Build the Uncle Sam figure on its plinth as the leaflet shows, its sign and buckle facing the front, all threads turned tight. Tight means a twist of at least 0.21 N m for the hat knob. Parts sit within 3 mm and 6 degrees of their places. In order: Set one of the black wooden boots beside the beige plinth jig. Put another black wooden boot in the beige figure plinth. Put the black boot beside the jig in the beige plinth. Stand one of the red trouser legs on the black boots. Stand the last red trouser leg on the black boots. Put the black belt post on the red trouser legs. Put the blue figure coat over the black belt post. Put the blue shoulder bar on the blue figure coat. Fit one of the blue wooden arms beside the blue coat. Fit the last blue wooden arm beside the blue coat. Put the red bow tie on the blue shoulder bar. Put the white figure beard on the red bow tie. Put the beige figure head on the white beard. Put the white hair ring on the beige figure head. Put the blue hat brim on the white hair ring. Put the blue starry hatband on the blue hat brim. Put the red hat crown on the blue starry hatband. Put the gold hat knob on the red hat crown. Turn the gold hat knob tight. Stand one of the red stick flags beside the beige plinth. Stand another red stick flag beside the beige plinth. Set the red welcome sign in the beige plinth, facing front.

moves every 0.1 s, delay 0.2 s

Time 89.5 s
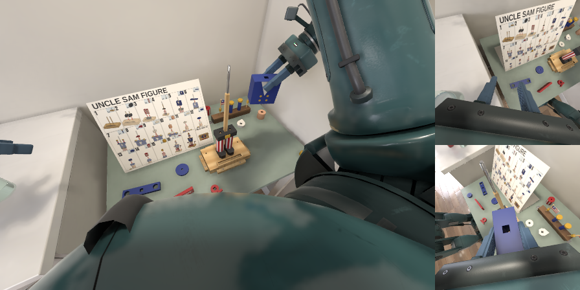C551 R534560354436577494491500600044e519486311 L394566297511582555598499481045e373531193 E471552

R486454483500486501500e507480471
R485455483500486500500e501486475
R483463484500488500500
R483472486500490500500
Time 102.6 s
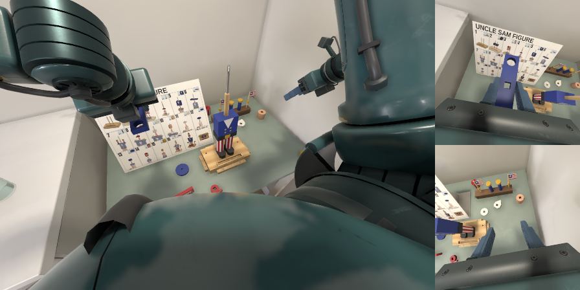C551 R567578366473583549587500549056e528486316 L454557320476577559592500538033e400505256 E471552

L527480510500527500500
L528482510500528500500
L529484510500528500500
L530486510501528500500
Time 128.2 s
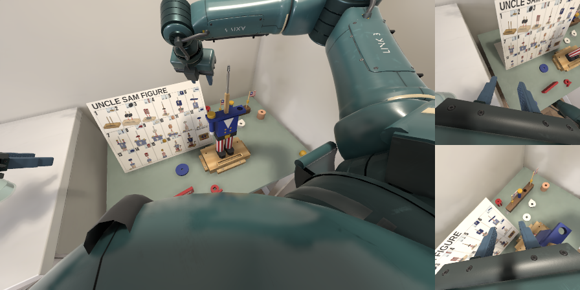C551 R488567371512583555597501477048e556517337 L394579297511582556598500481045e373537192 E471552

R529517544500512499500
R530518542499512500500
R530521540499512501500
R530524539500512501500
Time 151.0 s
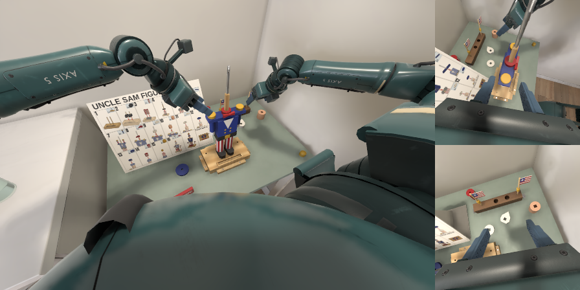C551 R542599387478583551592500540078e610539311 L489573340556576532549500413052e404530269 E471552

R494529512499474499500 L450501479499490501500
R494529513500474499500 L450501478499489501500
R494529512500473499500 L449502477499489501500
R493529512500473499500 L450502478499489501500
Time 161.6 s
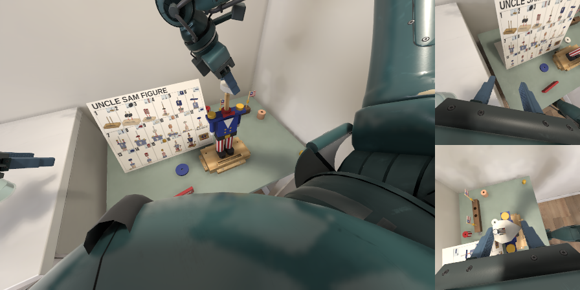C551 R510560347548585523543501410057e555492324 L393579297511583555598500481052e373534192 E471552

R499506500
hold
hold
hold
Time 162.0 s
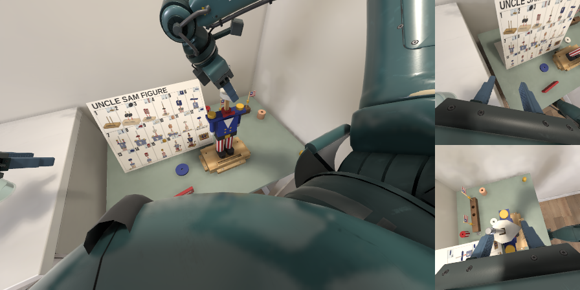C551 R509565347548585523543501410057e554493325 L393579297511583555598500481052e373534192 E471552

R500510500
R500520500
R500527500
R500527500500500501500
R500522500
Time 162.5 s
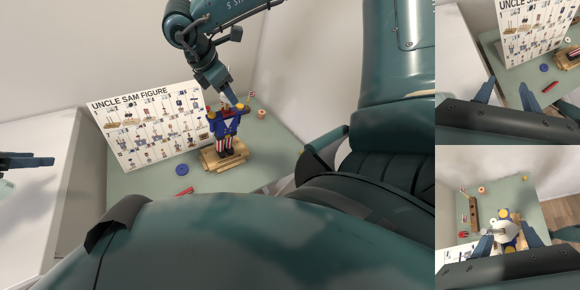C551 R510569347548585523543500410057e553495326 L393579297511583555598500481052e373534192 E471552

R500515500
R500507500
hold
hold
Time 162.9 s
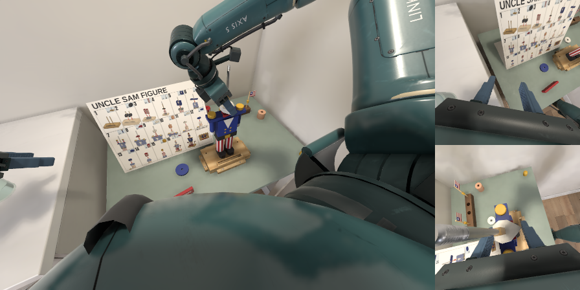C551 R509578347547585523543501410057e551499329 L393579297511583555598500481052e373534192 E471552

R500500500499500500512
hold
R500500500500500500500
hold
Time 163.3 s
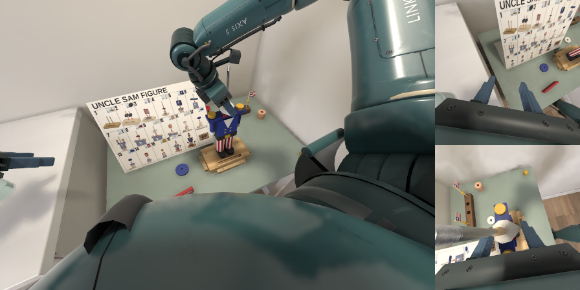C551 R510578347547585523543501410059e552499329 L393579297511583555598500481052e373534192 E471552

R499499500
R496493498
R492486496
R489481495
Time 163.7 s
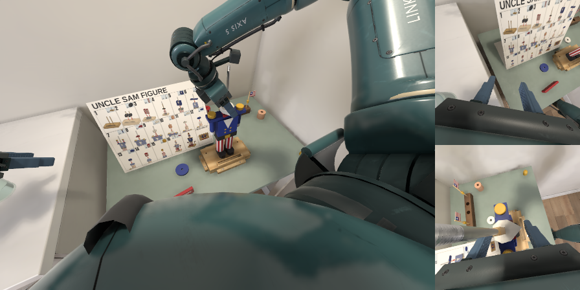C551 R509578347547585523543500410069e551499329 L393579297511583555598500481052e373534192 E471552

R490478496
R496474502500499500500
R504470509500497500495
R514465519500495501500
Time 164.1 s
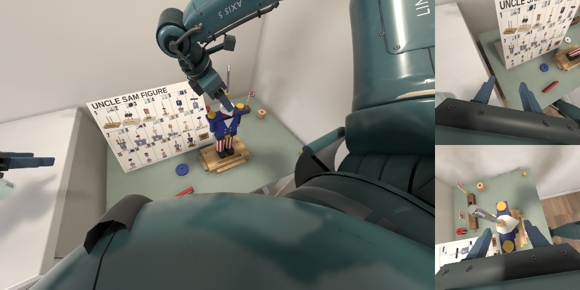C551 R506570345547585523543501410069e550496327 L394579297511583555598500481052e373534192 E471552

R522463526499493501500
R527464531499491501500
R529468534499489501500e531497491
R531473536500489500500
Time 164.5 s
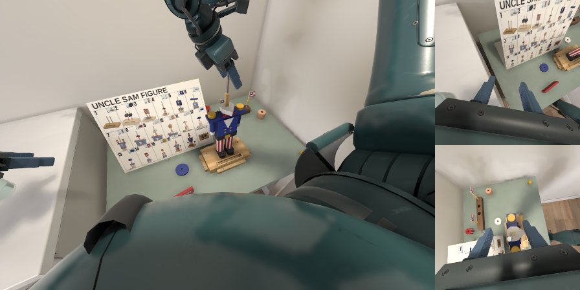C551 R512555354544586526550500414064e558493324 L393579297511583555598500481052e373534192 E471552

R532478537500489500500
R534486538499488501500
R534493539499487501500
R534502539499486501500
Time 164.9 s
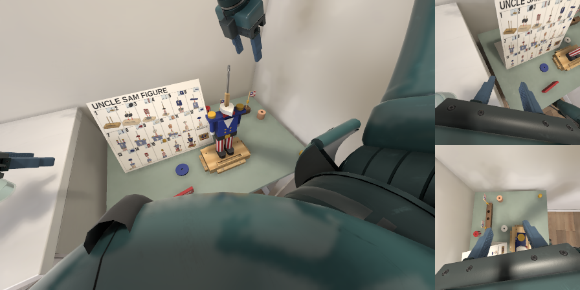C551 R525544369538587532563500423064e571493321 L393579297511583555598500481052e373534192 E471552

R533511539500486500500e526527504
R532521537500487500500e525535507
R529529534499488501500e522535506
R526535530499488501500e519532504
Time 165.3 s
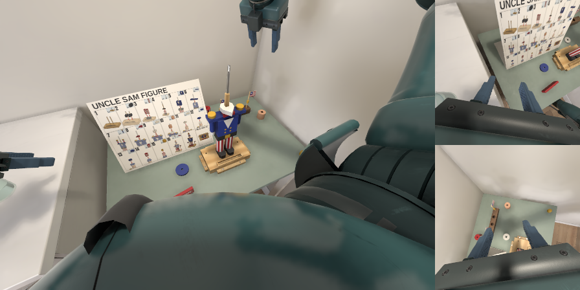C551 R539546386531588537577500436064e582502322 L393579297511583555598500481052e373534192 E471552

R523539527499488500500e516527501
R521544524499489500500e513524500
R518548521500490500500e511527501
R516550518500491501500e509527502
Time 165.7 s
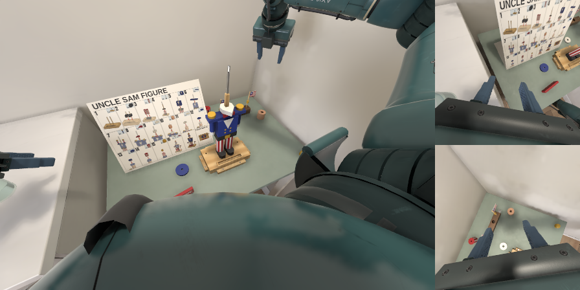C551 R549561398523589540587500450064e590515324 L393579297511583555598500481052e373534192 E471552

R515551517499492501500e505521502
R513552515499493501500
R511553513500493500500
R509554511500493500500
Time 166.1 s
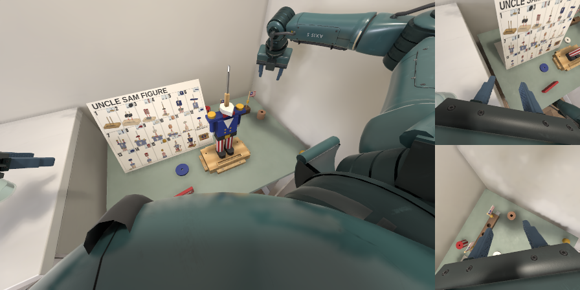C551 R556583406517589541592500462064e593525325 L393579297511583555598500481052e373535192 E471552

R508555510500493500500
R507556509500494500500
R507555509500494500500
R505551507500496501500
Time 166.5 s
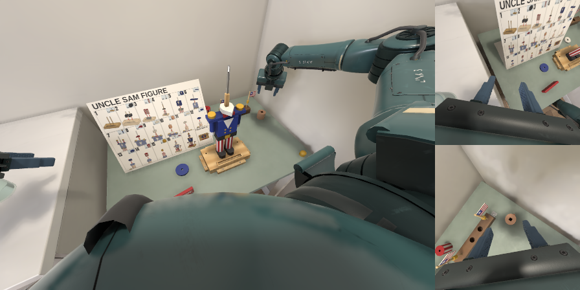C551 R560606411513590542596499471064e592532327 L393579297511583555598500481052e373535192 E471552

R504546506500497501500
R502535505
R502523504
R500511502
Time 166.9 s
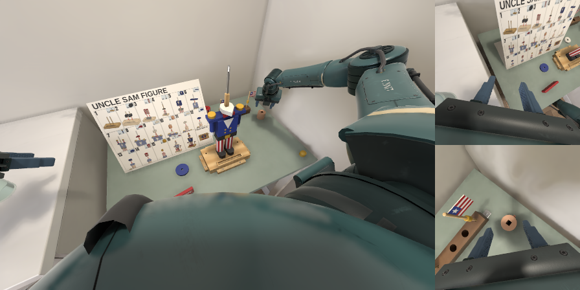C551 R562627414510590542597500476064e587541331 L393579297511583555598500481052e373534192 E471552

hold
hold
hold
hold
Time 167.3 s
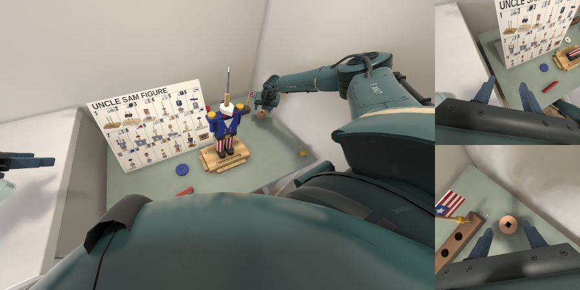C551 R562631414510590543597500477064e584544332 L393579297511583555598500481052e373534192 E471552

R501508502
R502516504
R502520505
R501518504
R500515503
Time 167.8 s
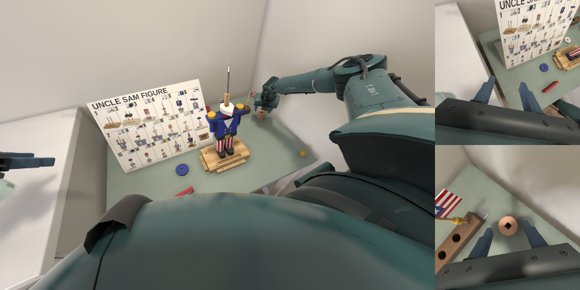C551 R562634415510590543597500476064e582546333 L393579297511583555598500481052e373535192 E471552

R500511502
R501508502
R501505502
R500503501
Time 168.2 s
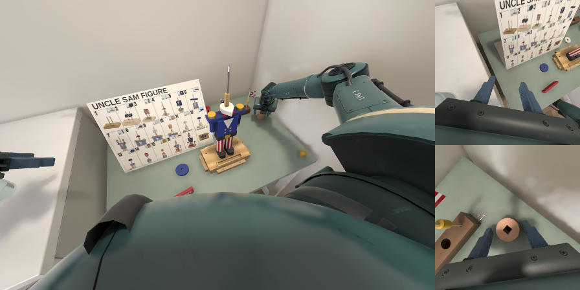C551 R563641416510590542597500476064e578550334 L393579297511583555598500481052e373534192 E471552

hold
R500500500
R500500500500500500460
R500500500500500500460
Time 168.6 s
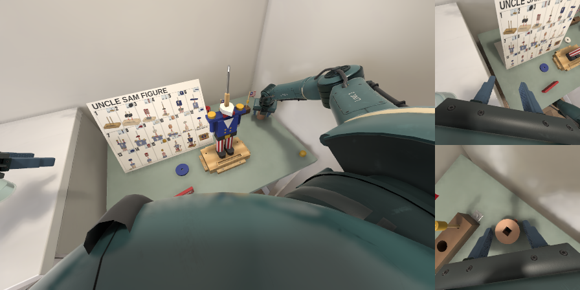C551 R563642417510590542597500476064e577551334 L393579297511583555598500481052e373534192 E471552

R500500500500500500460
R500500500500500500460
R500500500500500500460
R500500500500500500490
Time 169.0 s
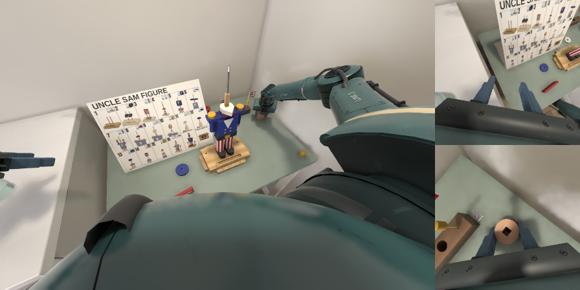C551 R563642417510590542597500476043e577551334 L393579297511583555598500481052e373534192 E471552

R500500500500500500490
R500500500500500500490
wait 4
R500490500
R499482497
R493480485
R485487471500501500500
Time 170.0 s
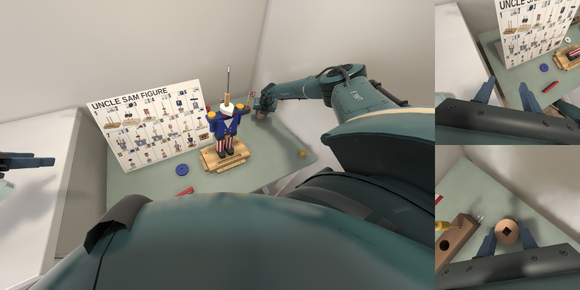C551 R563640417510590543597500476043e578551334 L393579297511583555598500481052e373534192 E471552

R478492459e525490488
R474497451500502500500
R474501451
R477504457
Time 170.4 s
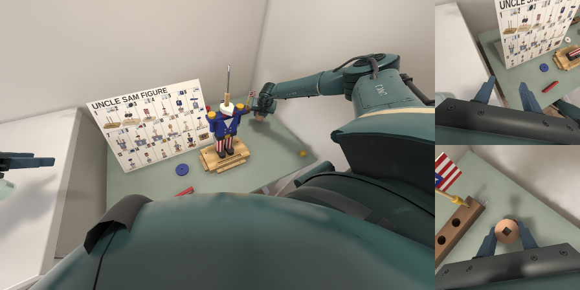C551 R556634404511590543597500475043e587544330 L393579297511583555598500481052e373534192 E471552

R485510472
R492514486
R497512495
hold
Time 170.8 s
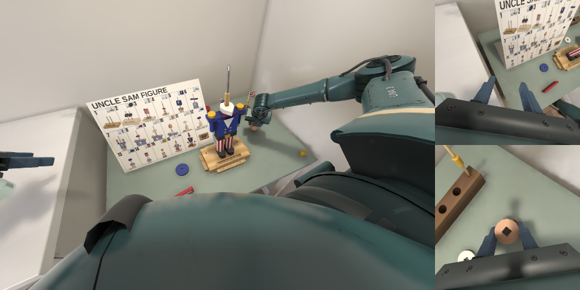C551 R548636389511590543597500474043e592544328 L393578297511583555598500481052e373534192 E471552

hold
hold
R500503500
R500506500
R500508500
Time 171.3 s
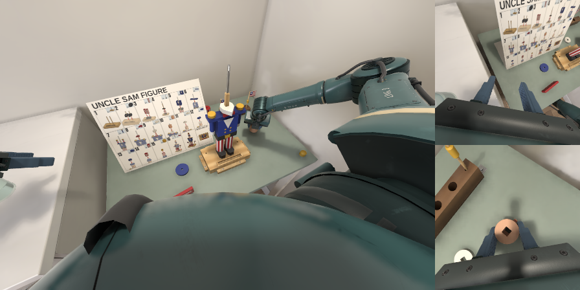C551 R548639388511590543597500474043e591545328 L393578297511583555598500481052e373534192 E471552

R500507500
hold
R500501500
hold
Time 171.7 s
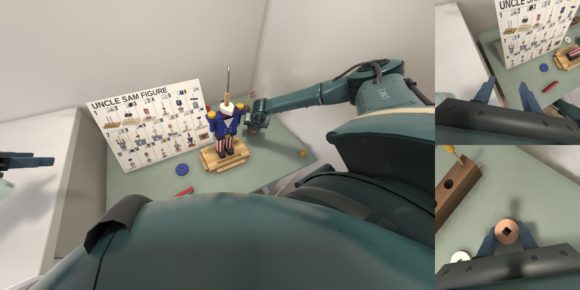C551 R548641388511590543597500474043e590546328 L393578297511583555598500481052e373534192 E471552

hold
R500500500500500500512
hold
hold
hold
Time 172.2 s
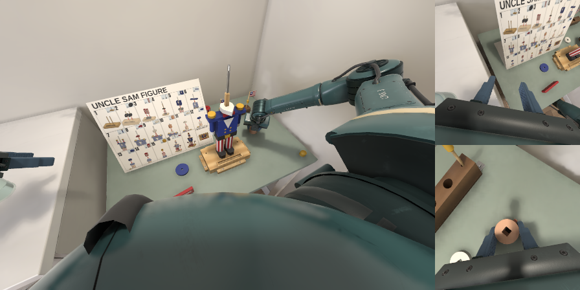C551 R548642388511590543597500474047e589546329 L393578297511583555598500481052e373534192 E471552

R500496498
R499489495
R498482492
R497479491e510489494
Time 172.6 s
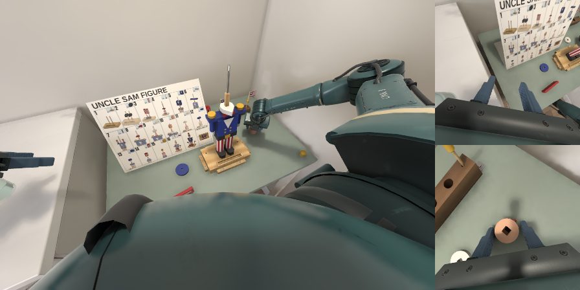C551 R548641387511590543597500474055e590546328 L393578297511583555598500481052e373534192 E471552

R499482493500494500509e511490493
R500489498501484499500
R502495501502475499500
R501496503503469500500
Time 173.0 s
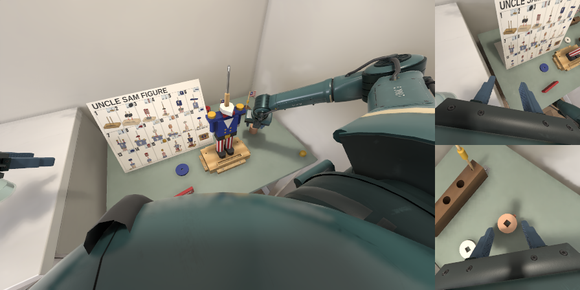C551 R547633385508590544598500480063e594543326 L394579297511583555598500481052e373534192 E471552

R502496503504467501500
R502495503504466501500
R502496502503468501500
R502496502503470501500
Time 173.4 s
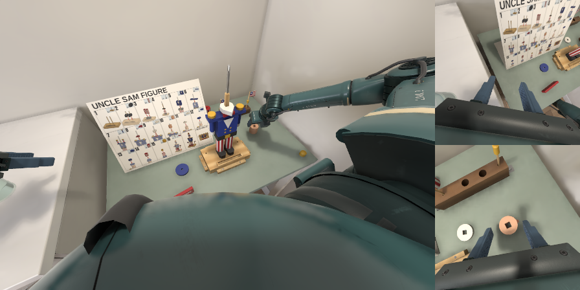C551 R548631385488587547597500524064e602542320 L393579297511583555598500481052e373534192 E471552

R502496501502473501500
R502496501502474501500
R501496500502475502500
R502496500502475502500e504506495 Le499500500
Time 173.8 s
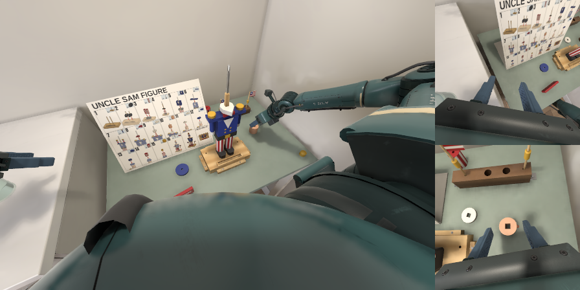C551 R549629386468585541579500561064e606541315 L393579297511583555598500481052e373534192 E471552

R501496499502474502500e501508497
R501498499502475502500
R498504500502482502500
R497509500501491501500
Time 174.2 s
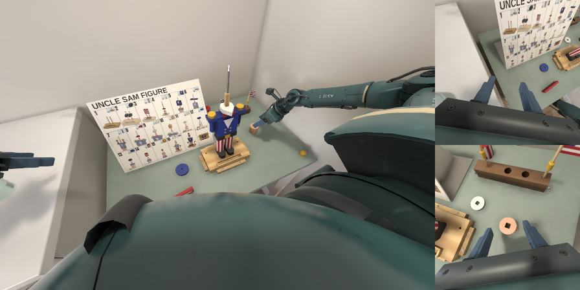C551 R550628386453583530553500585064e608543314 L393579297511583555598500481052e373535192 E471552

R498507500
hold
hold
R499502500
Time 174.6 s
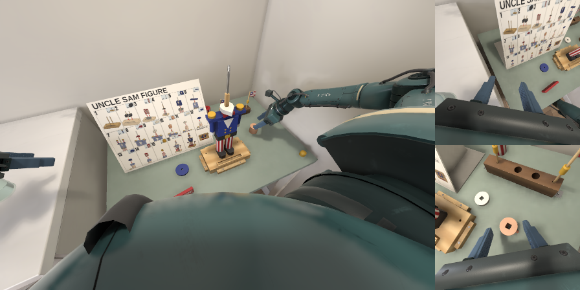C551 R549630386449582525542499591064e606545315 L393579297511583555598500481052e373534192 E471552

R497509501
R496516502500499501500
R496519503
R496519502
R497515502
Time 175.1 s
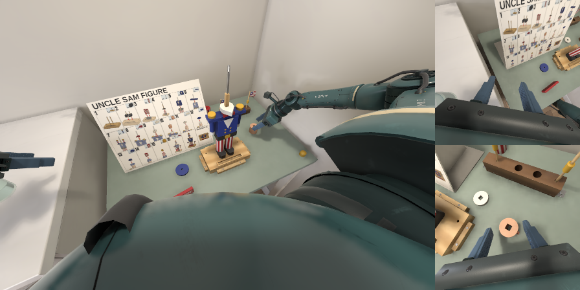C551 R548634387448582524542500591064e604547317 L393579297511583555598500481052e373534192 E471552

R498511501
R499508501
R499506500
R499503500
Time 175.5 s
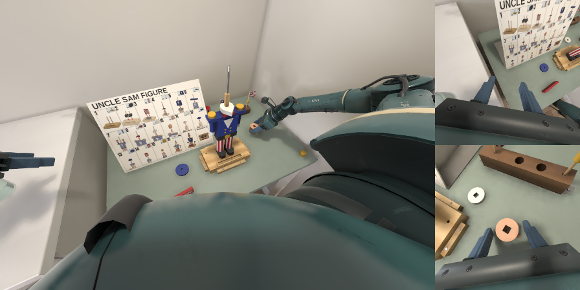C551 R547640387448582524542500591064e601550319 L393579297511583555598500481052e373534192 E471552

hold
hold
R500500500500500500460
R500500500500500500460
R500500500500500500460
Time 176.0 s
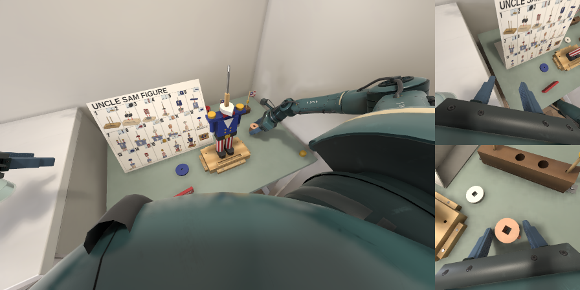C551 R546642387448582524542500591064e600551320 L393579297511583555598500481052e373534192 E471552

R500500500500500500460
R500500500500500500460
R500500500500500500490
R500500500500500500490
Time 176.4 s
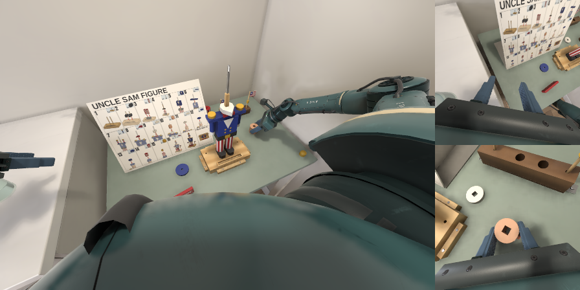C551 R546642387448582524542500591043e600551320 L393579297511583555598500481052e373534192 E471552

R500500500500500500490
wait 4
R500491500
R500481500
R499468499500502500500
R498459498500503500500
R497450498500505500500
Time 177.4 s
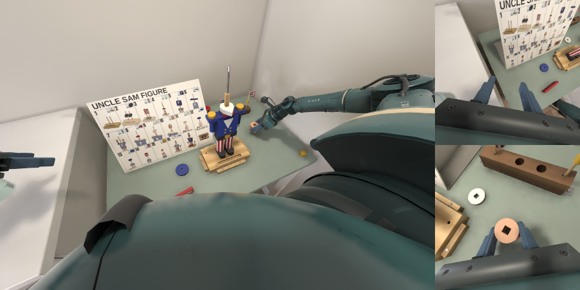C551 R546638387448582524542500591043e602549319 L393579297511583555598500481052e373534192 E471552

R496446497499507500500
R494444496499509500500
R494445496499509500500
R493445495500510500500
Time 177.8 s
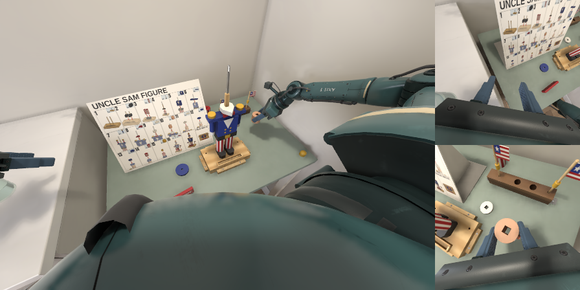C551 R545618387450582528548499588043e608542313 L393579297511583555598500481052e373534192 E471552

R493445495500510500500
R492445494500511501500
R491446493499511501500
R490447492499511500500
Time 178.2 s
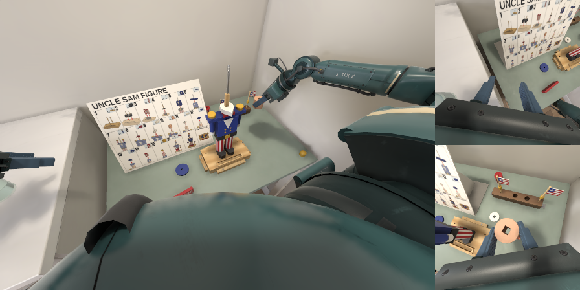C551 R543595384455582535560499580043e613540306 L393579297511583555598500481052e373534192 E471552

R489448492500512500500
R488449490500513500500
R487450489500514500500
R485451488500514500500e488488514
